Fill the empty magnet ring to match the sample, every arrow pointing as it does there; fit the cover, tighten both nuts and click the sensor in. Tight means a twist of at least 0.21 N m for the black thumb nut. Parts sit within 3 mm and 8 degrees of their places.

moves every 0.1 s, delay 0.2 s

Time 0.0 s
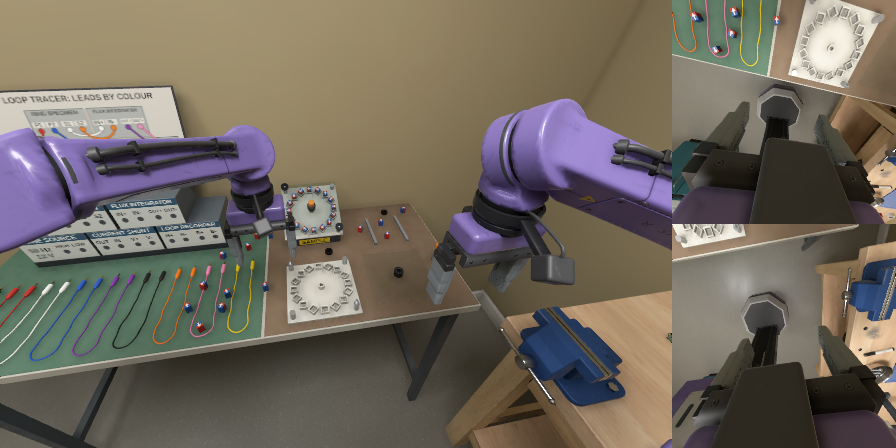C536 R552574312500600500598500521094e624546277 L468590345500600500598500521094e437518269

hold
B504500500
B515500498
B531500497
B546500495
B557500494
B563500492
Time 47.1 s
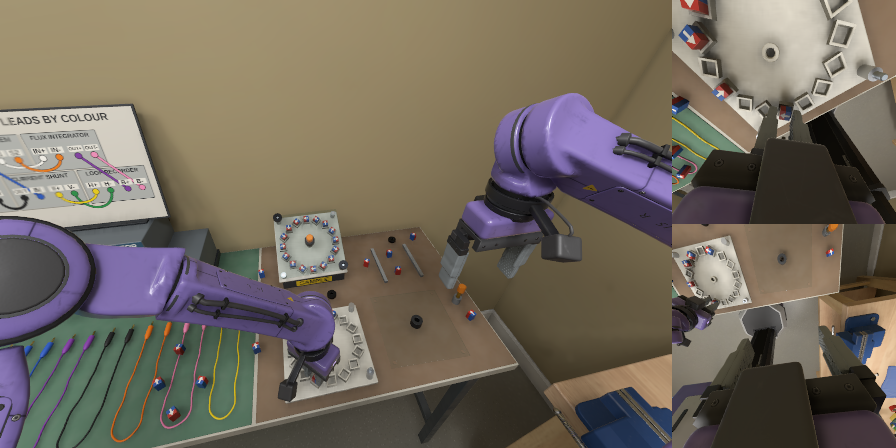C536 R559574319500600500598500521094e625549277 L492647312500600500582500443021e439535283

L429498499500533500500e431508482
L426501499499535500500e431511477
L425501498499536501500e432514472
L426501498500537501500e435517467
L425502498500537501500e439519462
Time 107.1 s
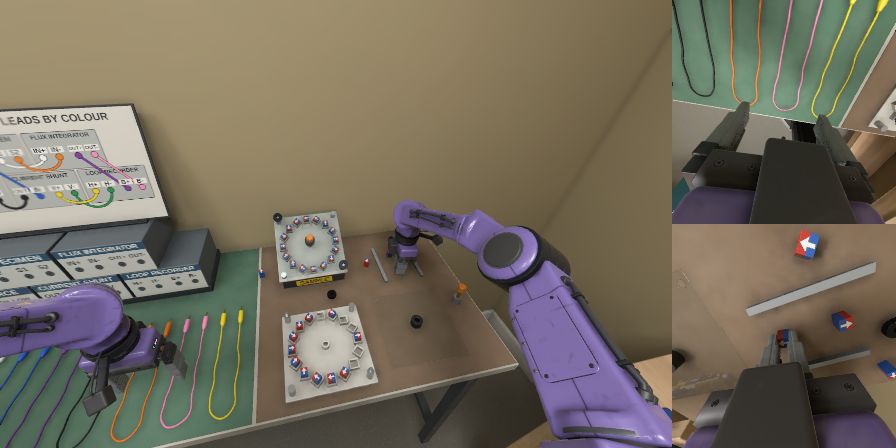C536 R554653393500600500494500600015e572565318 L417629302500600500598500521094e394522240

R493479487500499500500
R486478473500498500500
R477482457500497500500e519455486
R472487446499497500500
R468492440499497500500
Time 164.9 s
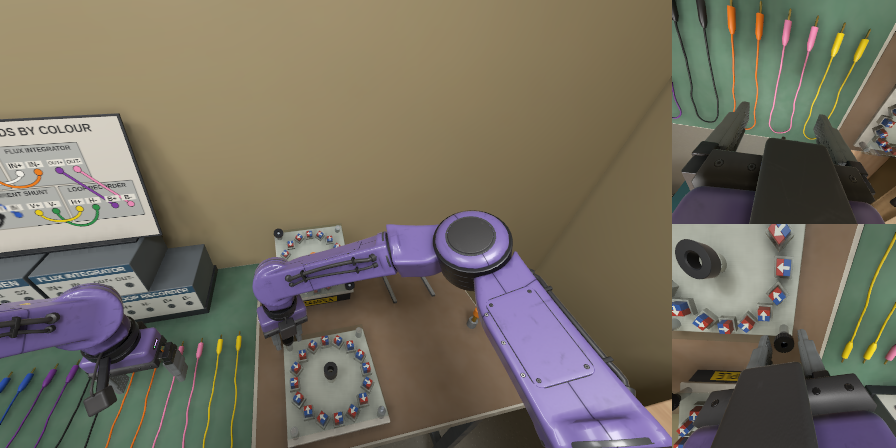C536 R475646330500600500415500447039e552559316 L417630302500600500598500521094e394522240

R500500499500555500500e494485496
R500500499500570500500
R500500500500574500500e489478493
R500500500500574500500
R500500500500574500500e486478491
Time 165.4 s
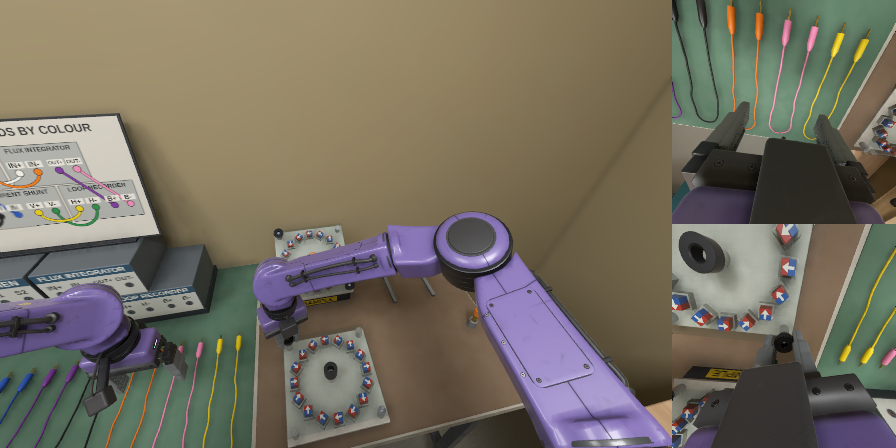C536 R475646330500600500408500460026e551557316 L417629302500600500598500521094e394522240

R500500500500574500500
R500500500500574500500e484479489
R500500500500574500500
R499500500500573500500
R499500500500573500500e481481485
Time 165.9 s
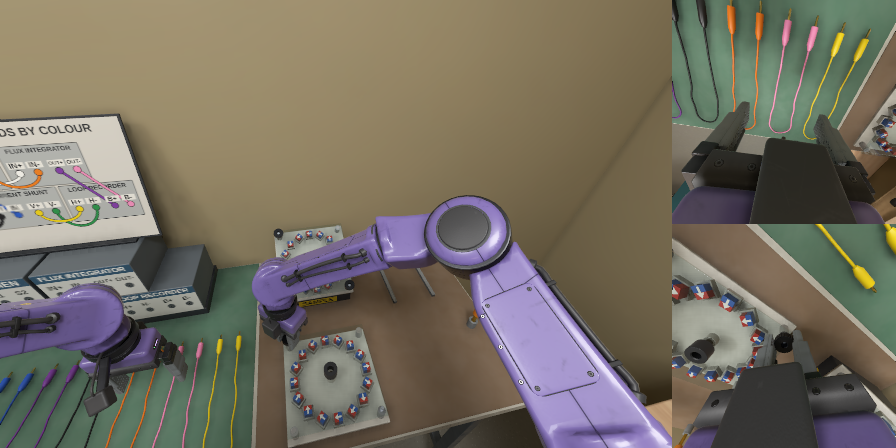C536 R475646330500600500420500560026e545548312 L417630302500600500598500521094e393522240

R499500500500574500500
R499500500500574500500
R499500500500574500500
R499500500500566500500
R499500500500527500500
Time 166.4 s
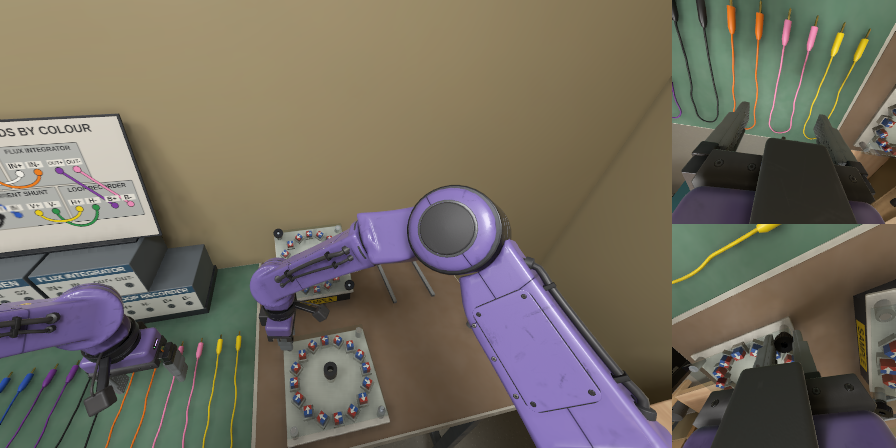C536 R475646330500600500511500599026e537540306 L417630302500600500598500521094e393522240

R499500500500482500513e508505507
R499500500500446500500
R500500500500430500500
R501500501500426500500
R501499500500426500500
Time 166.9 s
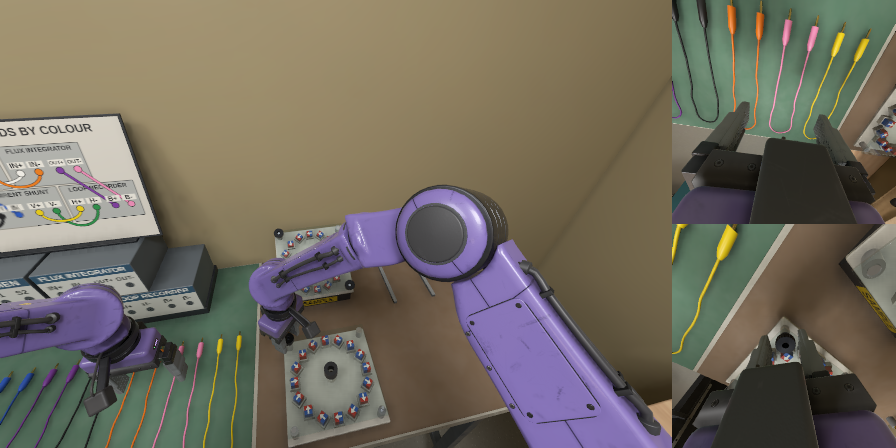C536 R475646330500600500537500593039e535538304 L417630302500600500598500521094e394522240

R500500500500426500500e521522517
R500500500500427500500
R500501500500427500500
R501500501500427500500e517523512
R501500500500426500500
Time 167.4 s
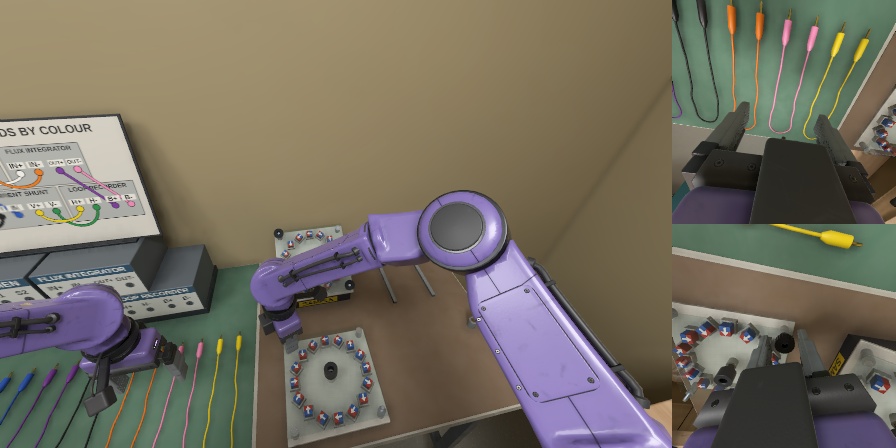C536 R475646330500600500438500578039e544546311 L417630302500600500598500521094e394522240

R500500500500426500500
R500500500500426501500e514524509
R500500500500426501500
R500500500500426501500
R501500500500434500500e509521505
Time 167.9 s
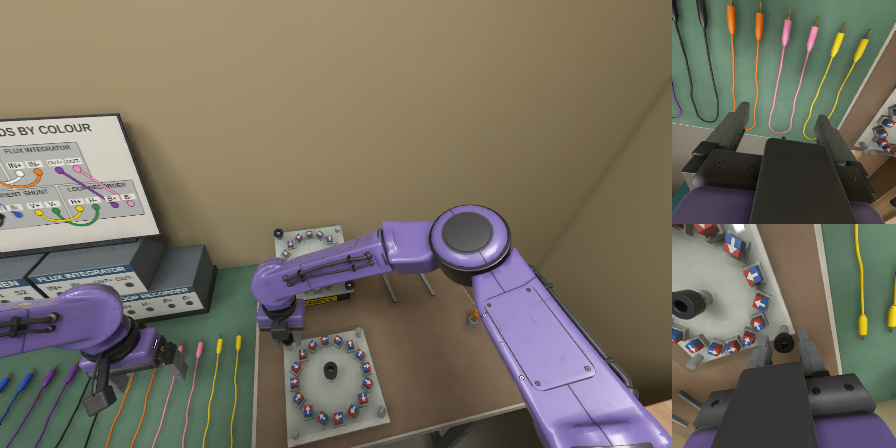C536 R475646330500600500401500486039e549555315 L417629302500600500598500521094e394522240

R500500499500473500500
R500500500500518500461
R500500500500555500500
R500500500500570500500e490478494
R500500500500574500500
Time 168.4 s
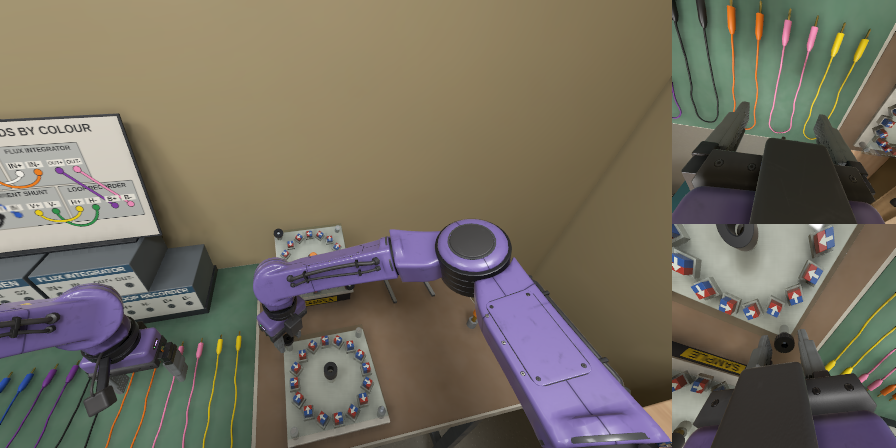C536 R475646330500600500430500429038e552561317 L417630302500600500598500521094e393522240

R500500500500574500500e488480493
R500500500500574500500
R500500500500574500500
R500500500500574500500e484479489
R500500500500574500500
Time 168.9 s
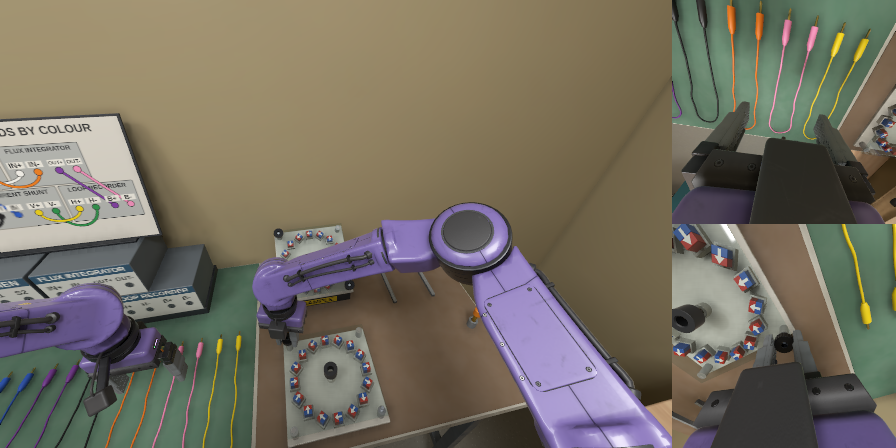C536 R475646330500600500402500522027e548552314 L417629302500600500598500521094e393522240

R500500500500574500500
R500500500500574500500
R499500500500573500500e480482484
R499500500500573500500
R499500500499573500500
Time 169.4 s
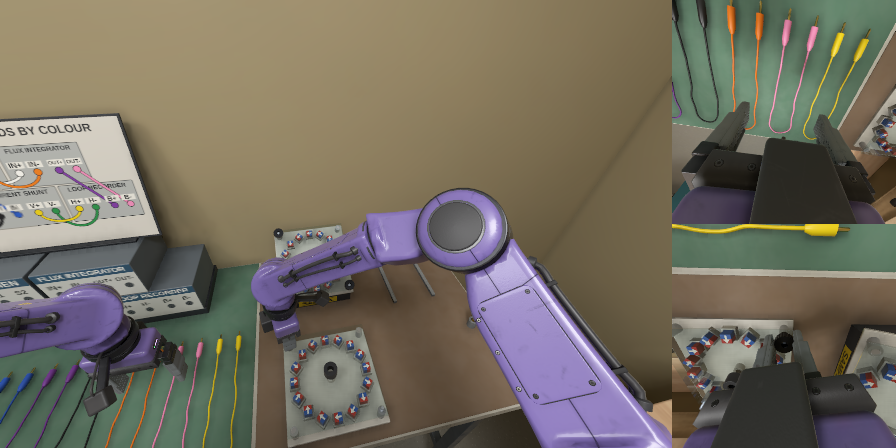C536 R475646330500600500470500595027e541543309 L417629302500600500598500521094e393522240

R499500500499570500500
R499500500500551500500
R499500500500528500500
hold
hold
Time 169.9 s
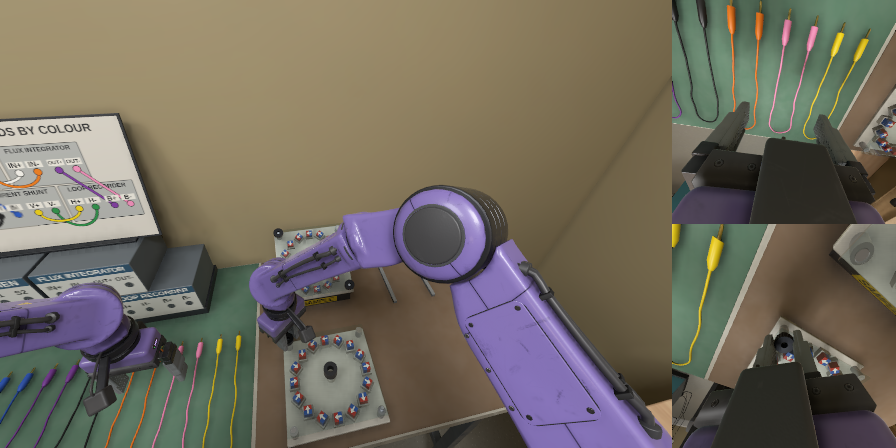C536 R475646330500600500563500578027e532537302 L417629302500600500598500521094e393522240

R499499500500500500500
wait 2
R499499500500476500500
R499499500500453500512e517510515
R499499500500433500500
R501500500500427500500
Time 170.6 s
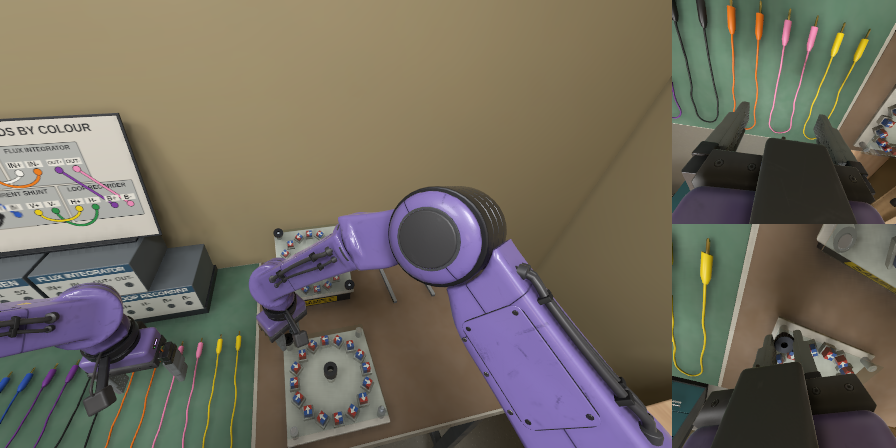C536 R475646330500600500567500574027e532536301 L417629302500600500598500521094e393522240

R501500501500426500500
R501500500500426500500
R500500500500426500500e520522517
R500500500500426500500
R501501500500426500500
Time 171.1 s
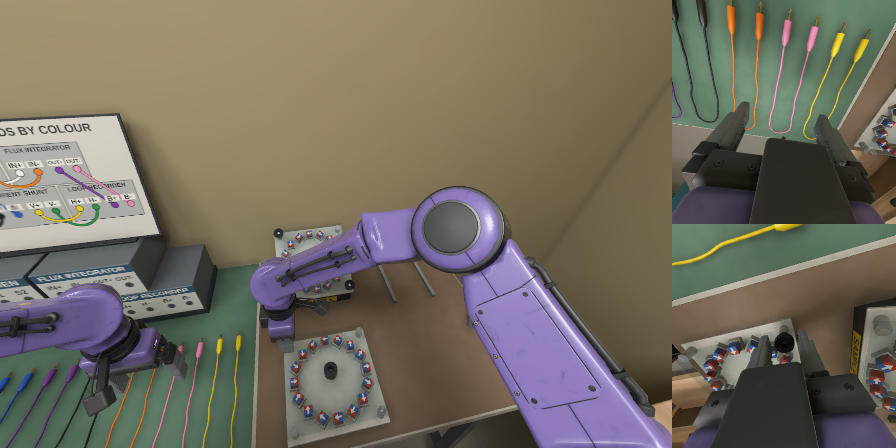C536 R475646330500600500475500597039e540543308 L417629302500600500598500521094e393522240

R501501500500427500500e517523512
R500500500500427501500
R500500500500427501500
R500500500501426501500e513522508
R500500500501426500500
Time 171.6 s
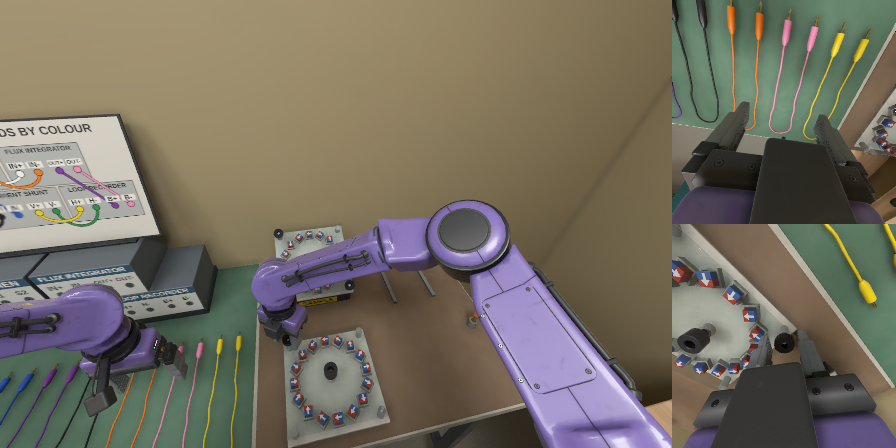C536 R475646330500600500404500527039e548552314 L417630302500600500598500521094e393522240

R500500500500426500500e511524506
R500500500500434500500
R500501500500473500500
R500500500500518500461e499495499
R500500500500555500500
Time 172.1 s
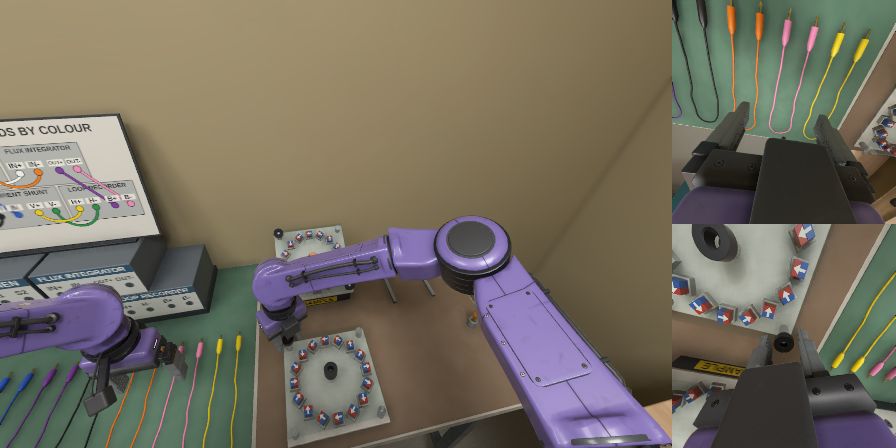C536 R475646330500600500428500431039e552561317 L417629302500600500598500521094e394522240

R500500500500570500500
R500499500500574500500e490479494
R500499500500574500500
R500499499500574500500
R500499499500574500500
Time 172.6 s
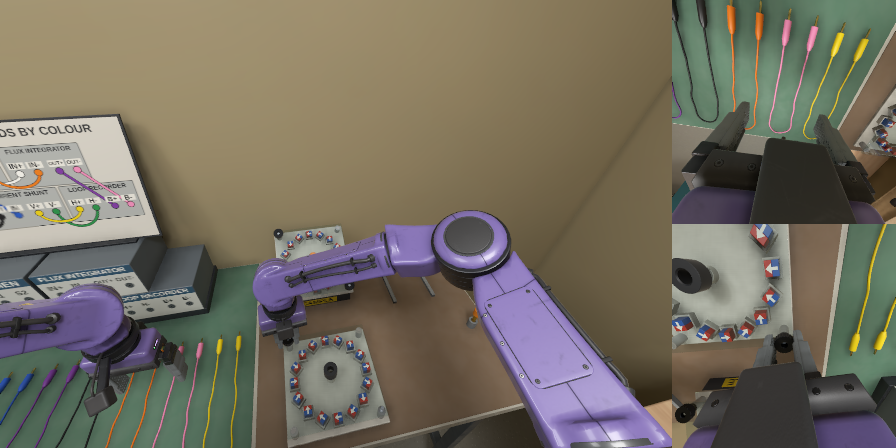C536 R475646330500600500402500480027e550556316 L417630302500600500598500521094e393522241

R500499499500574500500e485478489
R500499500500574500500
R499499500500573500500
R499499500500573500500
R499499500500574500500e480481484
